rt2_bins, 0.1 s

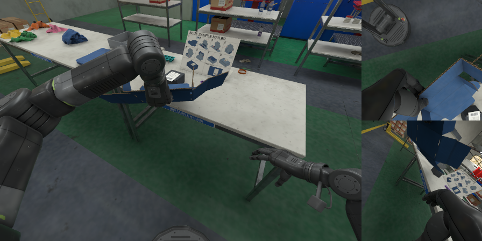R 325 -312 918, 20 14 -97, 78 57 24, 96, tips 15 -12 123, 21 106 124, 4 107 125, -13 107 122, -28 104 102. L 527 76 1124, 88 -8 -48, 47 -6 88, 0, tips 15 -40 124, 21 -53 125, 4 -52 125, -12 -49 121, -27 -49 108. Base. Head 0 46. Camera 75 -3 1446, 69 0 -73, 0 -100 0

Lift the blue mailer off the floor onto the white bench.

0 128 129 128 128 128 128 0 128 128 128 128 128 128 128 128 128 128 128 128 128 128 128 128 128 128 128 128 128 255 128 128 128 128 128 128 128 128 128 128 128 128 128 128 128 128 128 128 128 128
